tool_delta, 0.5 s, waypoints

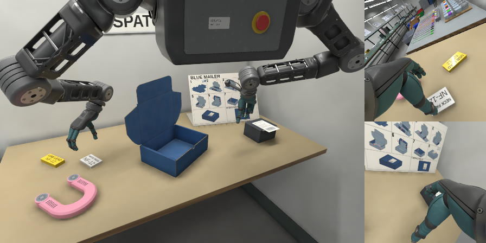R 274 423 921, -12 99 -9, 50 14 85, 96, tips 15 -12 123, 24 106 124, 6 106 125, -10 41 66. L -409 470 791, -1 100 0, 62 0 78, 85, tips 15 3 125, 21 -97 126, 4 -97 125, -13 -97 121. Base. Camera 577, 0 43 90, 100 0 0

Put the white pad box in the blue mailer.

R500500500500500500500t500500500i500500501m500500500r500500500 L504508526500500497499t500500500i500501500m500499500r500500500 B500500500
